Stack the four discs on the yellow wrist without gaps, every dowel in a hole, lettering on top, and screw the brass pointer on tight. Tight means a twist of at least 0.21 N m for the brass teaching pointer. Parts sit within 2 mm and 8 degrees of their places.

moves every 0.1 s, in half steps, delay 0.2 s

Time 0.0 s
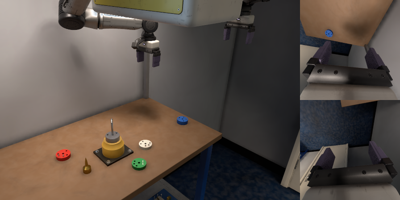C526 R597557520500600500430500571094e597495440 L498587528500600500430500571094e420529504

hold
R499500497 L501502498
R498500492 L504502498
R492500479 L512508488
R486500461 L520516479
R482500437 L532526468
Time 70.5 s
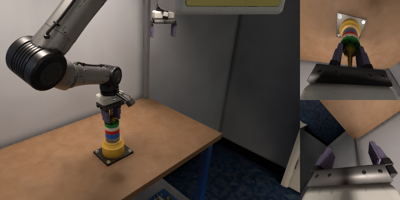C526 R514557542500600500403500477094e594494547 L462622455501600500435500424038e433544386

L502500500500384502500e610534471
L500500500500384500500
L500500502500384500500
L502500502500384502500e630530507
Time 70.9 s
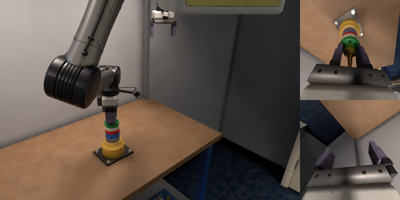C526 R514557542500600500403500477094e594494547 L463622455500600500518499402038e456552377

L502500502500382502500
L500500502500384502500e626522531
L500500502500384502500
L500500504500390502481e612512553
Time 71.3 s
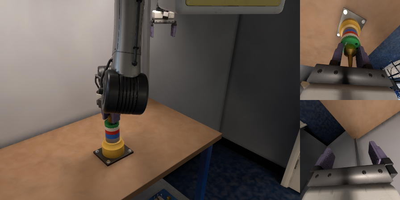C526 R514557542500600500403500477094e594494547 L462622455501600500582499443038e484558378

L502500504500430502500
L500500504500470502500
hold
hold
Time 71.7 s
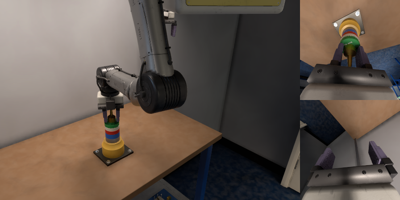C526 R514557542500600500403500477094e594494547 L463622455500600500599500516031e506561387

hold
hold
L500500502500530500500
L500500502500562500500e438496465
L500500502500590500500
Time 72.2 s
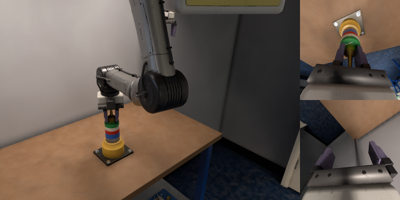C526 R514557541500600500403500477094e594494547 L463622455500600500598500518029e507561388

L500500502500608500500e384486455
L500500502500616500500
L500500502500616500500e370476475
L500500502500616498500
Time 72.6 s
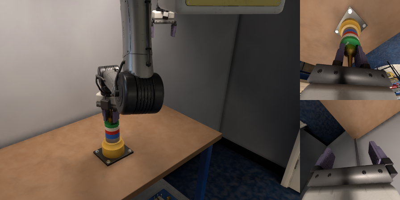C526 R514557541500600500403500477094e594494547 L463622455500600500590500456029e488559379

L502500502500618498500
L502500502500618500500e376466515
L502500502500616500500
L502500500500616498500
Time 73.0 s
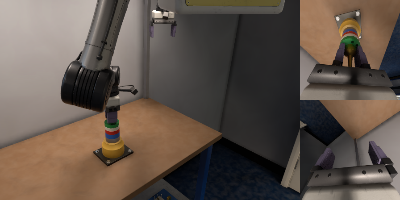C526 R514557541500600500403500477094e594494547 L462622455500600500534500406029e461553377

L502500500500616498500
L502500500500616500500
L502500500500612500500
L500500500500584500500
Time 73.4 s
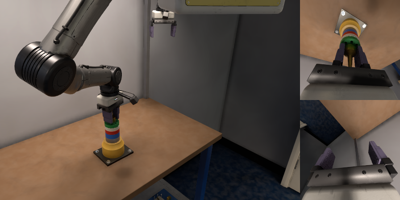C526 R514557542500600500403500477094e594494547 L462622455500600500439500421029e437545384

L500500498500554500500
L500500498500540500500
L500500498498538500500
L500500498498538500500
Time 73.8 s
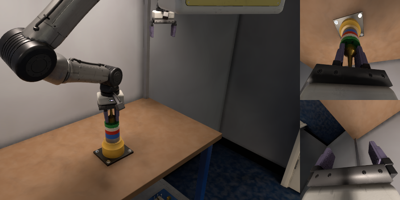C526 R514557542500600500403500477094e594494547 L463622455500600500404500474029e425540391

L500500498500544500500
L500500498500572500500
L500500500500600500500
L500500500500614500500
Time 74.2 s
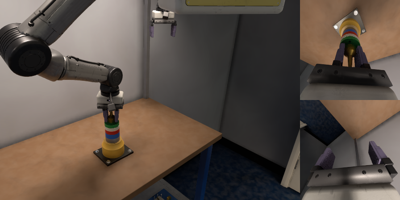C526 R514557542500600500403500477094e594494547 L463622455500600500400500505029e421538395

L500500500500616500500
L500500500500618500500
L498500500500618500500
L498500500500618500500
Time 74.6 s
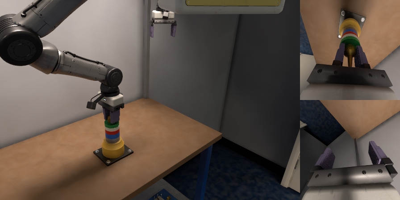C526 R514557542500600500403500477094e594494547 L463622455500600500435500576029e414534404

L498500500500614500500
L498500500500596500500
L498500500500574500510
L498500500500538500509
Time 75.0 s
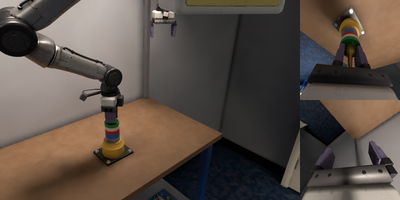C526 R514557542500600500403500477094e594494547 L463622455500600500507500600029e410531412

L498500500500500500500
L498500502500448500500
L498500502500408500500
L502500500500416500500
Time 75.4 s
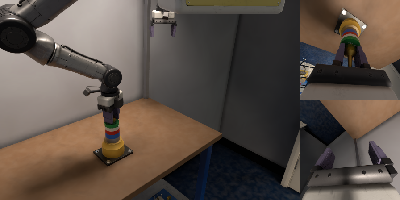C526 R514557542500600500403500477094e594494547 L463622455500600500546500589029e409530415

L502500500500444500500
L500500502500458500500
L500500502500462500500
L500500500500462500500
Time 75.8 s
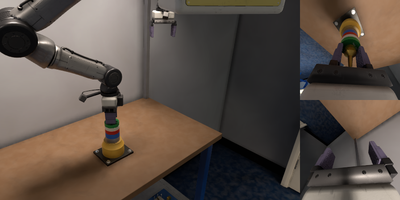C526 R514557542500600500403500477094e594494547 L463622455500600500496500600038e411531410

L500500500500456500500
L500500500500428500500
L500500500500400502500
L502500500500386502500
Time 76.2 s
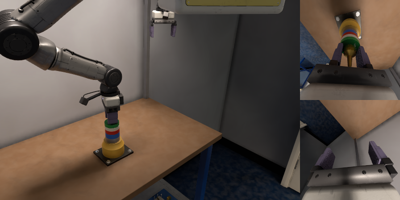C526 R514557542500600500403500477094e594494547 L463622455500600500462500593038e412533408

L502500500500384500500
L500500500500382500500
L498500500500382500500
L500500500500384500500
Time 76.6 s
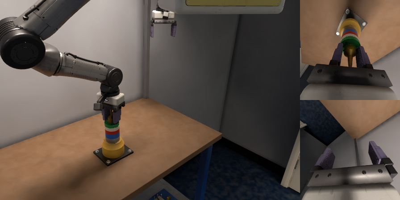C526 R514557542500600500403500477094e594494547 L463622455500600500407500536038e418536399

L500500500500384500500
L502500500500382502500
L502500500500384502500
L500500500500384500500e586534457
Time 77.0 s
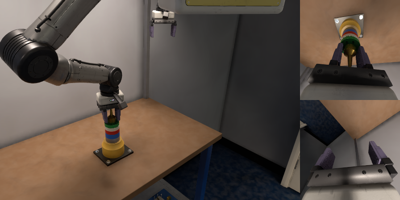C526 R514557542500600500403500477094e594494547 L463622455501600500408500460038e429542389

L500502500500384500500
L500500500500384502500
L502500500500382502500e618534479
L500500500500384502500
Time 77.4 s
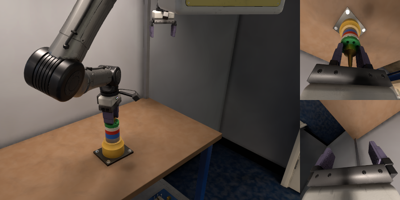C526 R514557542500600500403500477094e594494547 L462622455501600500473500404038e448550379

L500500502500384502500
L502502500500384500500e628526515
L502502502500384500500
L500500502500384502500e622518541
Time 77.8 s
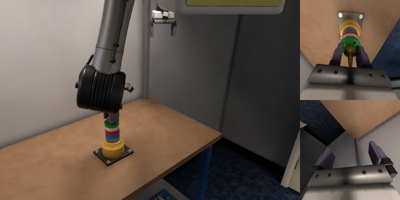C526 R514557542500600500403500477094e594494547 L462622455500600500558500418038e475557377

L502500502500390502480
L500500502500432502500
L500498504500476502500
L498498504500496502500
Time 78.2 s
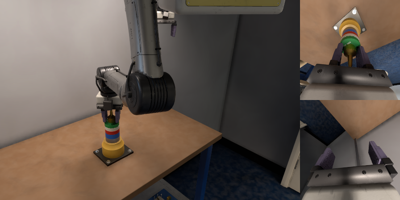C526 R514557542500600500403500477094e594494547 L463622454501600500600499503038e502561385

L500500502500498500500
L500500502500498500500
L500500500500498500500
hold
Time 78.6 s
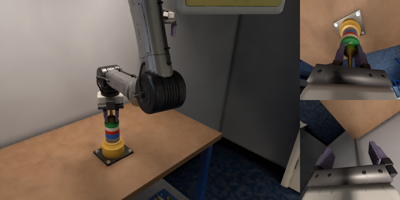C526 R514557542500600500403500477094e594494547 L463622455500600500599500514030e505561387

hold
L500500502500528500500e468498482
L500500502500560500500
L500500502500590500500e406490457
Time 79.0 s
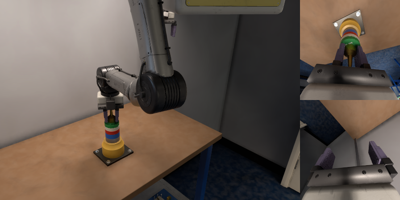C526 R514557542500600500403500477094e594494547 L463622455500600500599500515030e506561387

L500500502500608500500
L500500502500618498500e372480465
L500500502500618498500
L500500502500618498500e368470491
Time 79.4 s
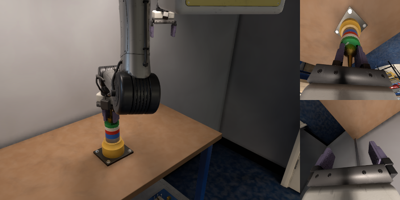C526 R514557541500600500403500477094e594494547 L463622455500600500590500455030e487559379

L500500502500618498500
L500500502500618500500e374466517
L502500502500618500500
L502500500500616500500
